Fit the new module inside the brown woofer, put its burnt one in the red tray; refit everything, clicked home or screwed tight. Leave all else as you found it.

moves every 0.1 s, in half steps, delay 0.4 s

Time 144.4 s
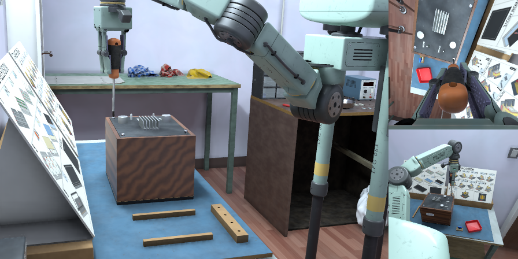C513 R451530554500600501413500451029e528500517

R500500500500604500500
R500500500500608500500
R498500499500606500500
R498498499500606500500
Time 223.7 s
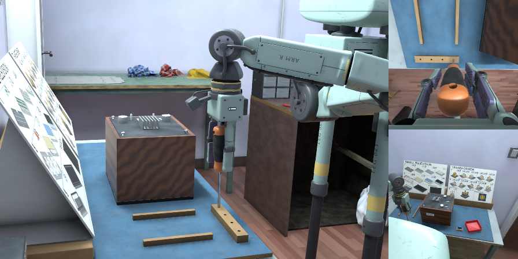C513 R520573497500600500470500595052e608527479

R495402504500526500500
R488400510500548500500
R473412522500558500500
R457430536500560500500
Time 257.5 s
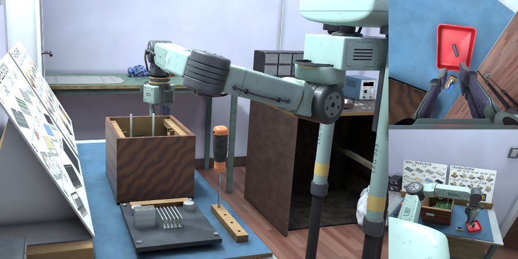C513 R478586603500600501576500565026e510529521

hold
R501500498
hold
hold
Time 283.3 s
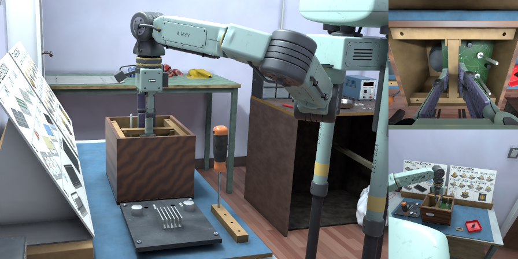C513 R475566538500600500471500596019e550516489

hold
hold
hold
hold
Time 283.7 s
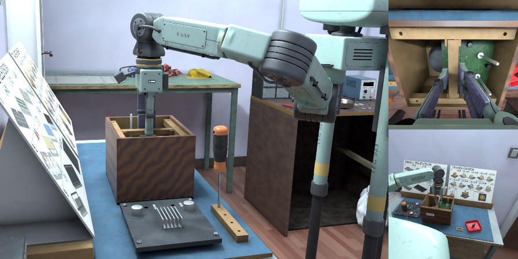C513 R475566538500600500471500596026e550517489

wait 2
R500480500500500500520
R501460498500502500500
R505450487500514500500
R508452471500526500500
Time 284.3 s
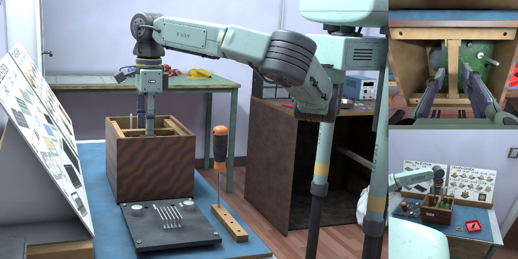C513 R475566538500600500471500596036e550517489

R516468443500538500500
R524486418500550500500
R529496400500556500500
R530502398498556499500
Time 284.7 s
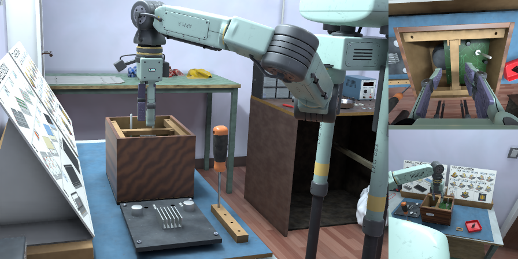C513 R476558536500600500477500597055e551514489

R530506398498556499500e554516478
R528512402500556500500e551512484
R528518398500558500500e554506487
R529526400498558499500e548506489
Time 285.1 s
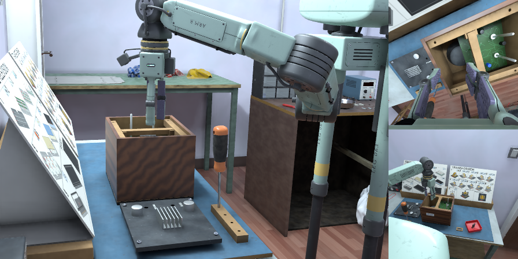C513 R482555516499600500519500598056e562520483

R527534404498558499500e544514489
R526546410500558500500e540514492
R523564422500558500500e534522491
R521576434498558499500
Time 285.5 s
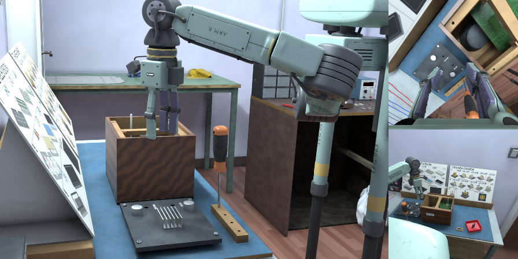C513 R487559494500600500557500582056e573522479

R513582457497552501500
R506578476499546502500
R503560490500530500500
R501540498500514500500
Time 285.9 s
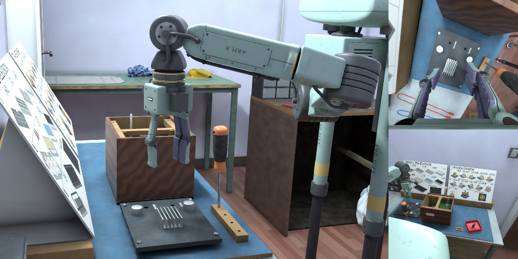C513 R492569479500600501583500556056e579525478

R500520500500506500500
hold
hold
hold
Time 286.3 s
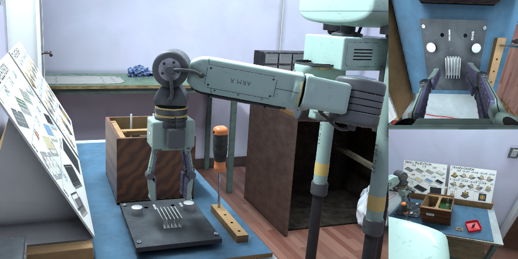C513 R493584474500600500595500531056e582535475

hold
R500520500500500500497
R500542500
R498550499
R500540500
R500522500
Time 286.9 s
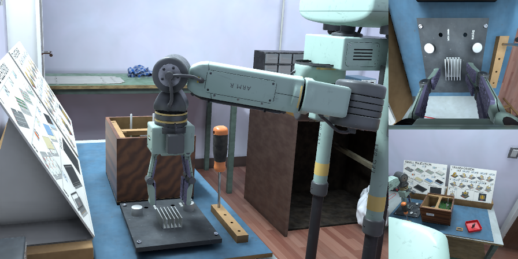C513 R493586474500600501596500529056e582536475

R500508500
hold
hold
R500500500500500500460
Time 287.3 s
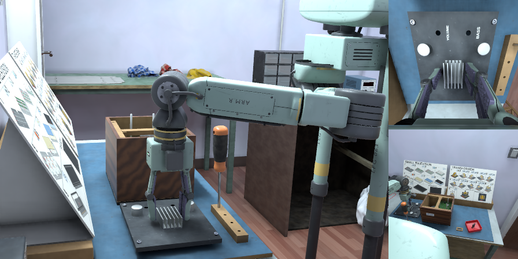C513 R493594474500600501596500529053e583541474

R500500500500500500460
R500500500500500500460
R500500500500500500460
R500500500500500500460
R500500500500500500490
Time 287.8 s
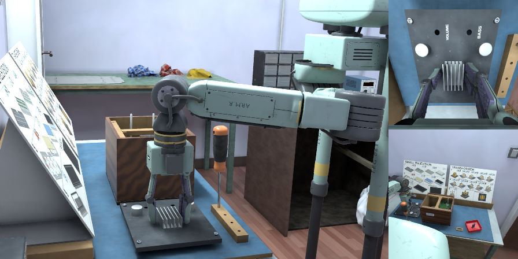C513 R493595474500600501596500529052e583541474

R500500500500500500490
R500500500500500500490
hold
hold
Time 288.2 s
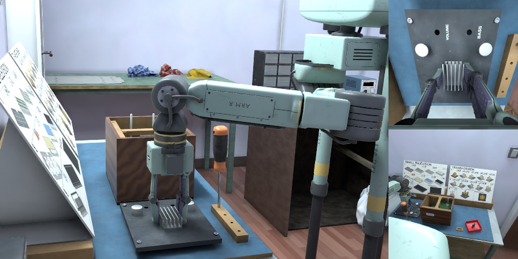C513 R493596474500600500596500529040e583541474

hold
hold
R500480500
R500456500
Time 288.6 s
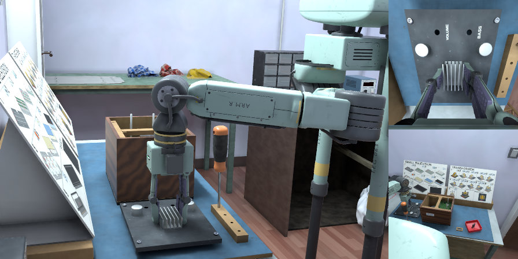C513 R493596474500600500596500529039e583541474

R499426502
R500404504
R498396508
R495392513500498500500
R494396520500496500500
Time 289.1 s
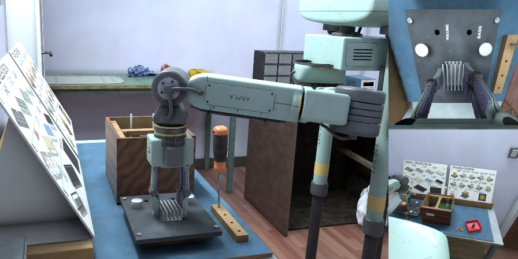C513 R493590474500600501596500529039e583539474

R492394528
R488400541
R483412554500502500500
R478430572
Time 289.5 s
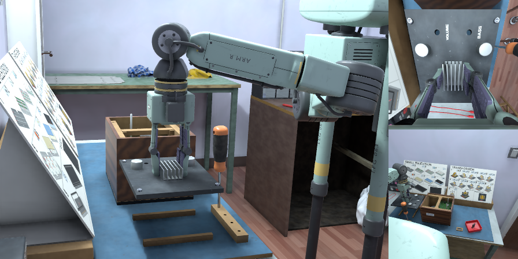C513 R492568476500600501595500530039e581529477

R476450586500502500500
R473474596
R470492602
R469498603
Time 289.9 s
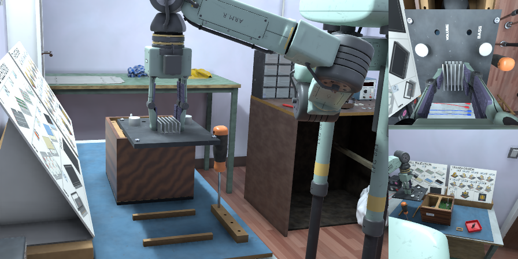C513 R489548486500600500595500530039e576518481

R469498603
R471498604
R471502600
R475512588
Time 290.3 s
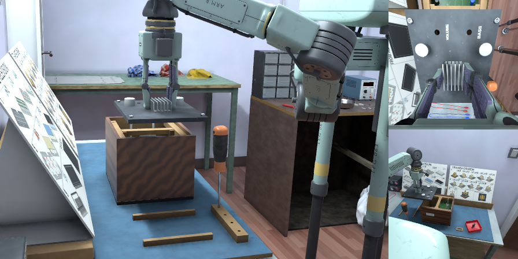C513 R484543506500600500596500529039e568512485

R480522569
R489530539
R496530516
R499518502
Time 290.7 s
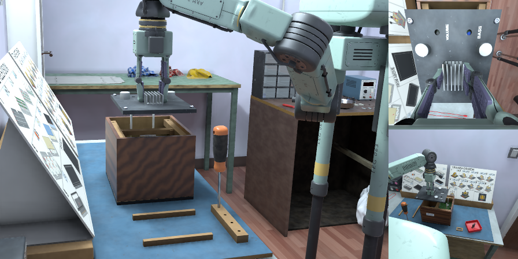C513 R478544528500600500596500529039e557509490

hold
hold
hold
R501514498
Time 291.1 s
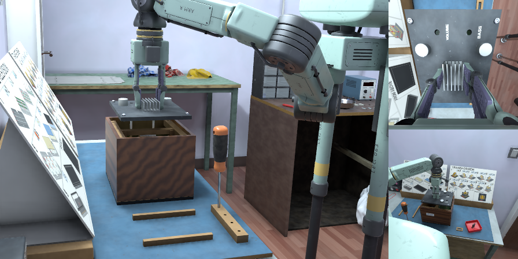C513 R476550536500600500596500529039e552510491

R501530498
R500534500
R500526500
R500514500
hold
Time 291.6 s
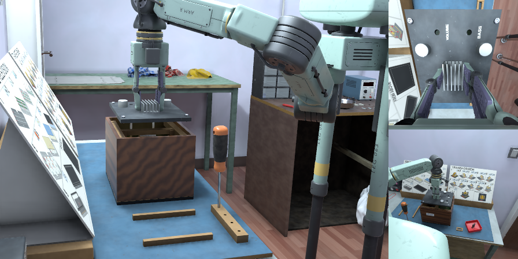C513 R476551536500600500596500529039e552510491

R502498501
hold
hold
R500496500
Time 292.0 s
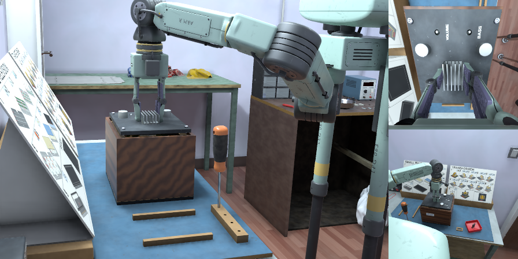C513 R476558536500600500596500529039e552513489

hold
hold
R500500500
hold
hold
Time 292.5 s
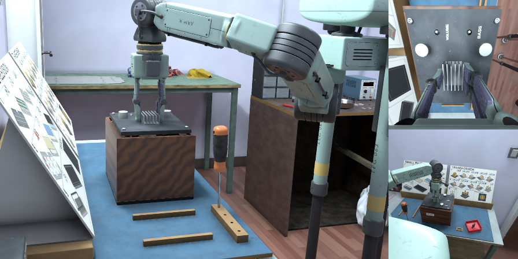C513 R476558536500600500596500529039e552513489

hold
R500496500
hold
hold
